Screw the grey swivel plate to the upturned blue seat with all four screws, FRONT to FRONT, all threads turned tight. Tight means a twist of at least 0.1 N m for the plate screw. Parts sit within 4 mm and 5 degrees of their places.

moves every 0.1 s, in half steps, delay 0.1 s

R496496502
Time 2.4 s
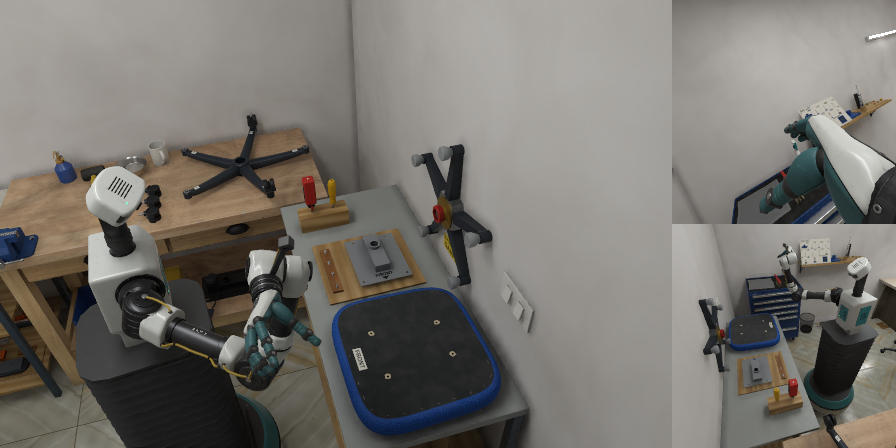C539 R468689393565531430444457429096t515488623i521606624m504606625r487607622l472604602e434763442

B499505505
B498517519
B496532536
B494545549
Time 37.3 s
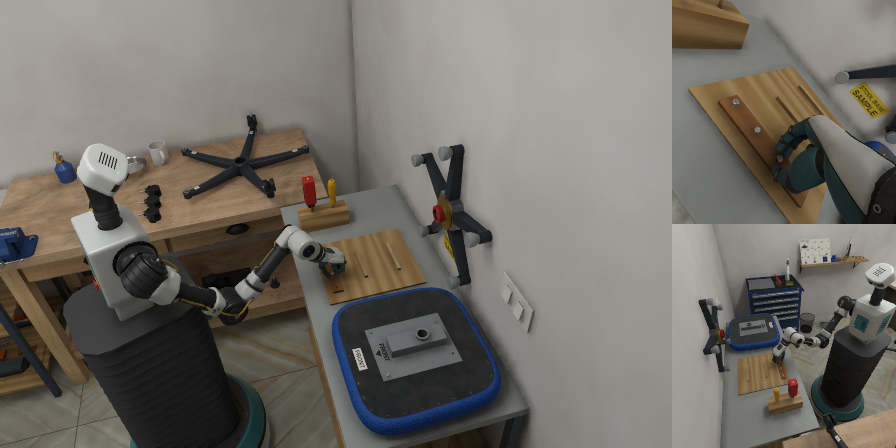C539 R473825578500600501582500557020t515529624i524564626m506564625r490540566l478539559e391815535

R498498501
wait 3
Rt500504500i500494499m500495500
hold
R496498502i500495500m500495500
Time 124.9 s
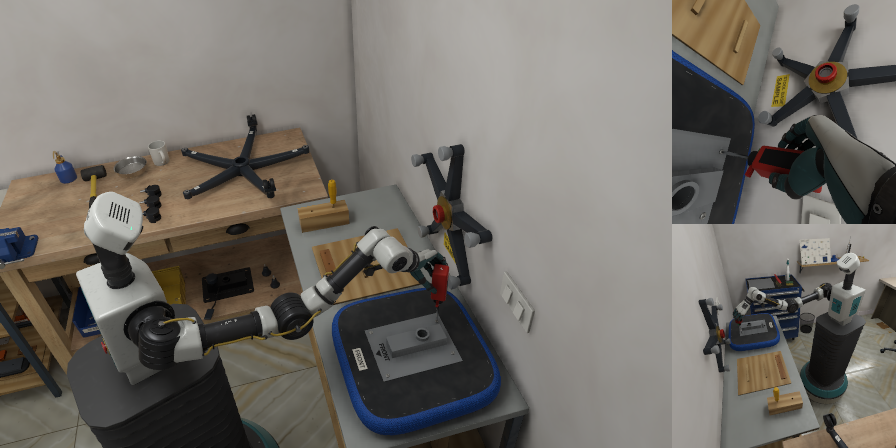C539 R550775513555581481526505596036t515519624i521571625m504571625r487570622l473569609e450767481

R493484499501486497500m500491497l500504501
R495488498t500536488i499483496l500501500
Rl499499500
Rl499498500
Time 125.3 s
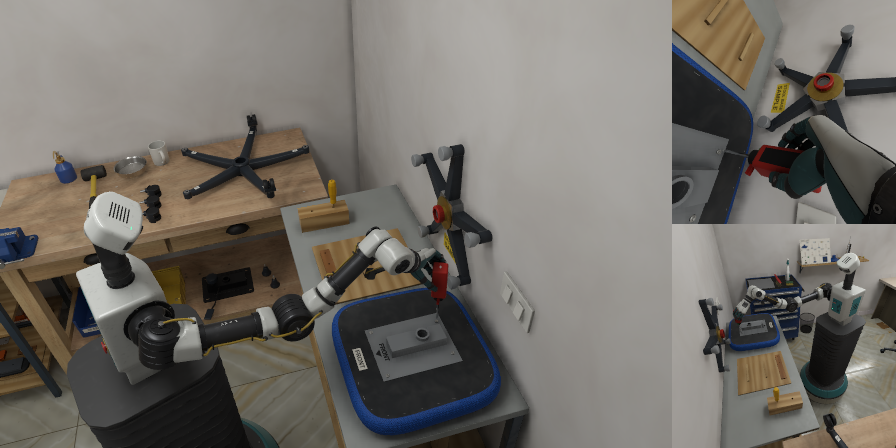C539 R549773513557581486518504598036t515521624i521572625m504571625r487570622l473572609e451766479

R496494502500500500500
hold
R496494500
hold
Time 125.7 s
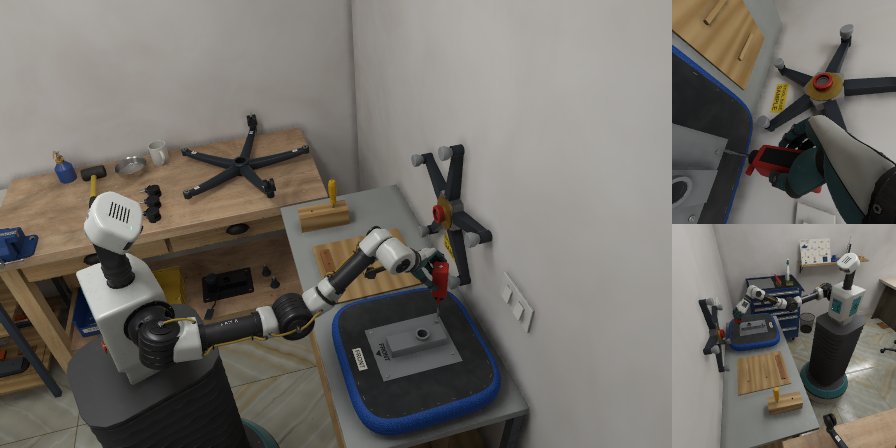C539 R550773513557581486518504598036t515521624i520572626m503571625r487570622l472571610e451765479

R491494500
R470484508
R444474518497502499500
R411472532496504500500
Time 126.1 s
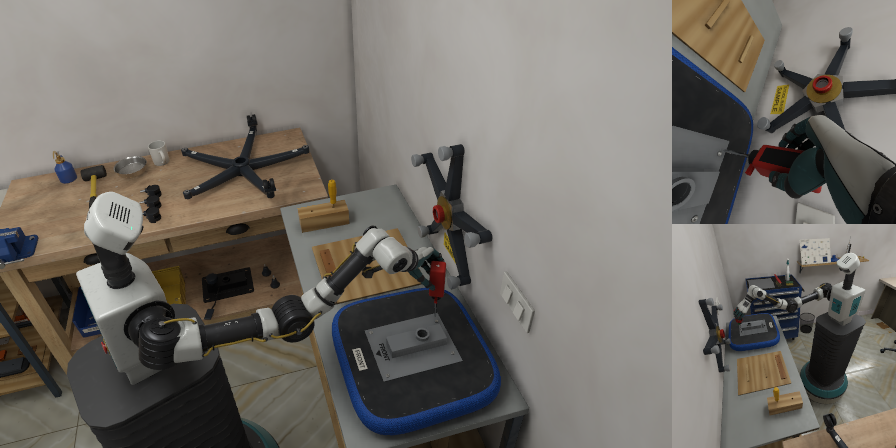C539 R546772514557581486518504598036t515521624i520572626m503571625r487570622l472571610e450767479

R391476537496506502500
R399484534496506502500
R426488525496506502500
R458494514
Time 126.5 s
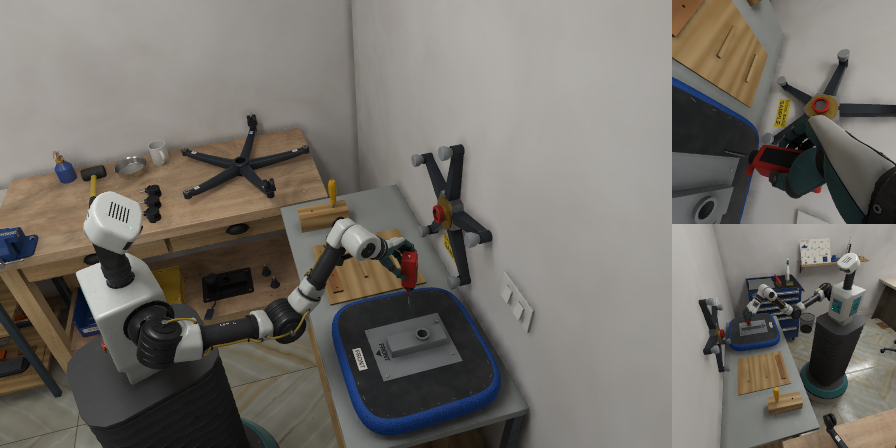C539 R527768520557580482522507597036t516521624i520572626m503571625r487570622l472571610e444778487

hold
hold
hold
hold
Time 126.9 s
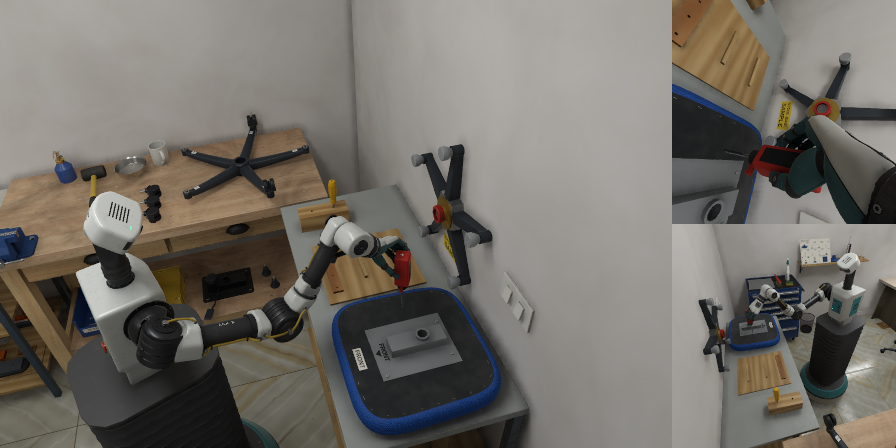C539 R524769521556581481523508597036t515521624i520572626m503571625r487570622l472571610e441780489

R494494501
hold
R496494500 B501505507
B504515520
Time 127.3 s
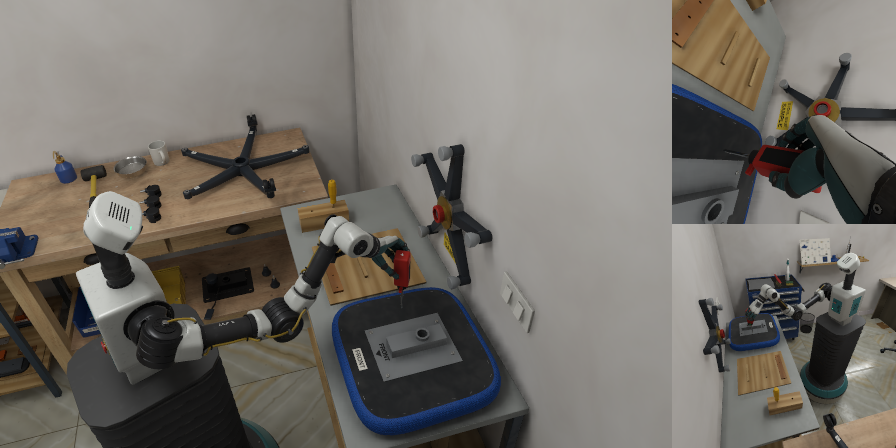C539 R524768521556581481523508597036t515521624i520572626m503571625r487570622l472571610e441780489

B506527534
B508537547
B509545559
B510551567
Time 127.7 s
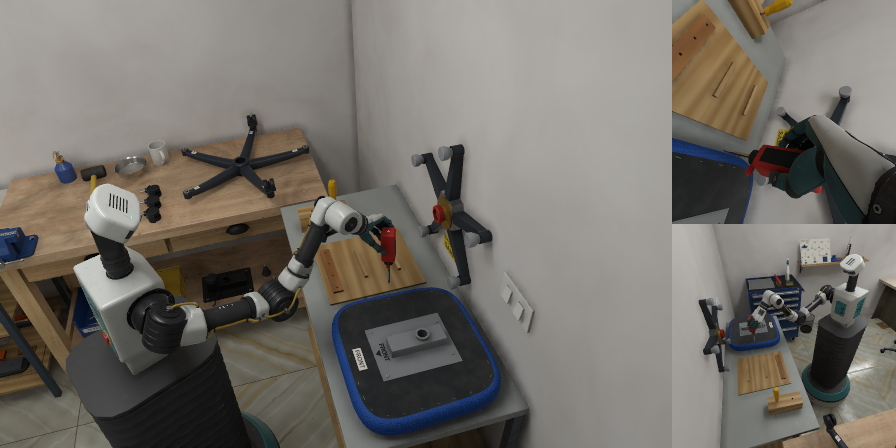C539 R513769554557581487511508599036t515521624i520572626m503571625r487570622l472571610e436780509

B511555572
B511556572
B510554570
B509549565
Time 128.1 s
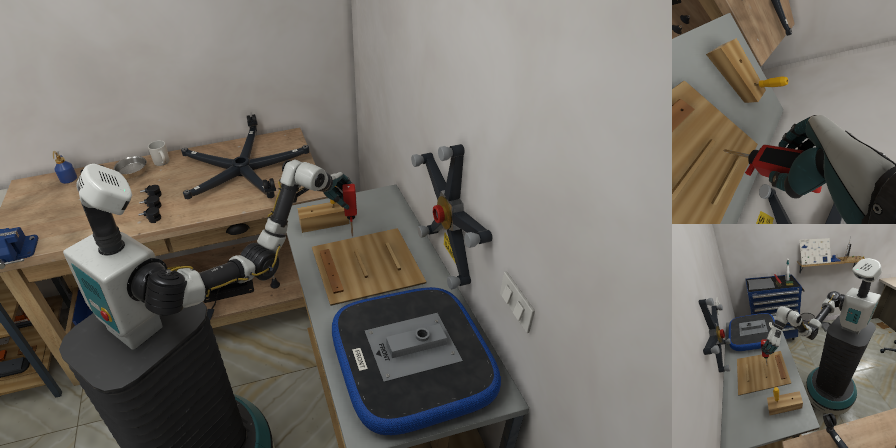C539 R483768610559581500490508599036t515521624i520572626m503571625r487570622l472571610e418780548

B509543558
B507535546
B505525532
B503513517
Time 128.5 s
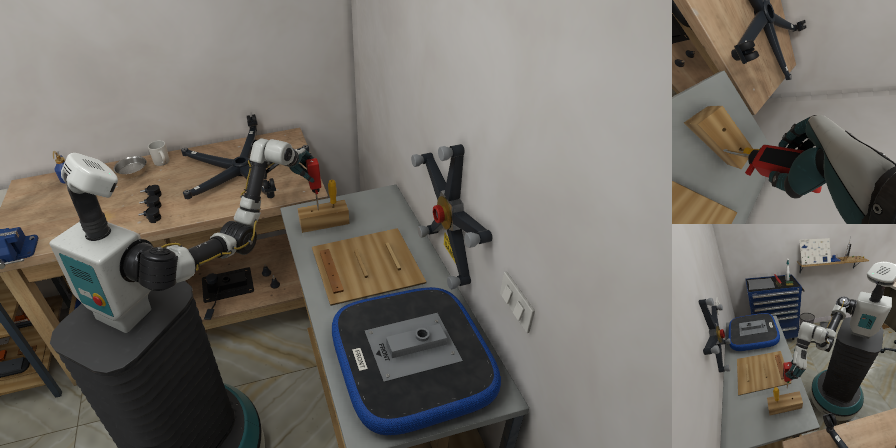C539 R454768647558581509474508596036t516521624i520572626m503571625r487570622l472571610e398780577

hold
hold
hold
hold
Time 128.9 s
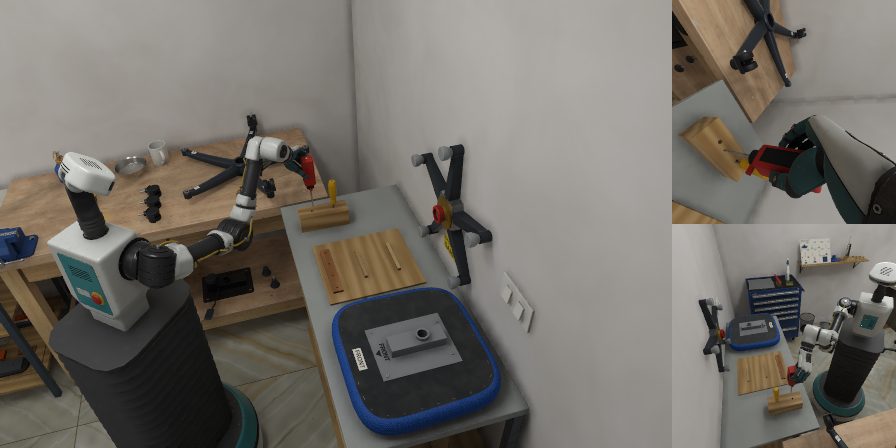C539 R451768649558581510473508596036t516521624i520572626m503571625r487570622l472571610e394780581

hold
hold
hold
hold
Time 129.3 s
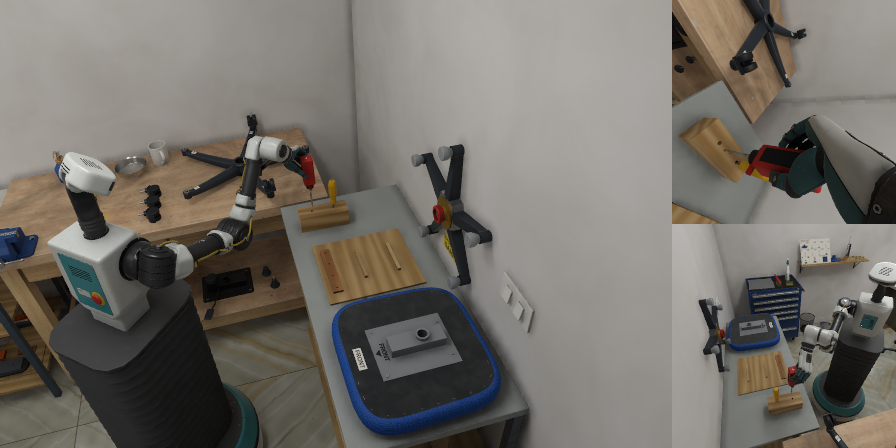C539 R450768650558581510472508596036t516521624i520572626m503571625r487570622l472571610e394780582

hold
hold
R489494505
R483496511502500499500
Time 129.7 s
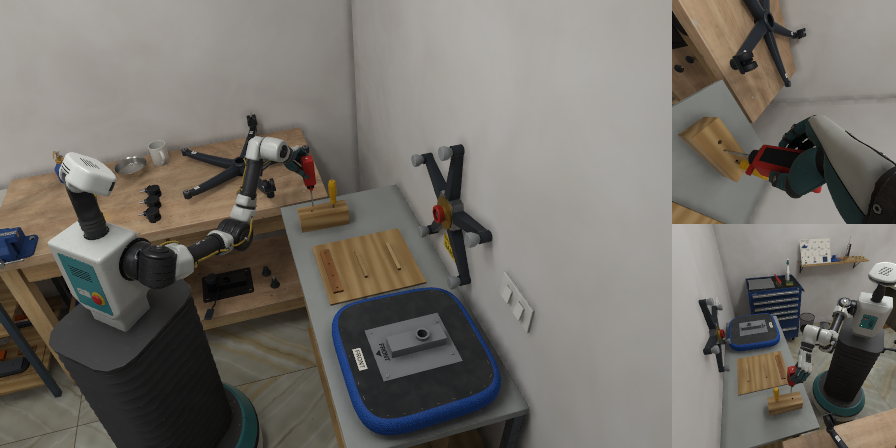C539 R451768650558581510473508596036t516521624i520572626m503571625r487570622l472571610e394780582

R485508510
R492520502
R497516499
hold
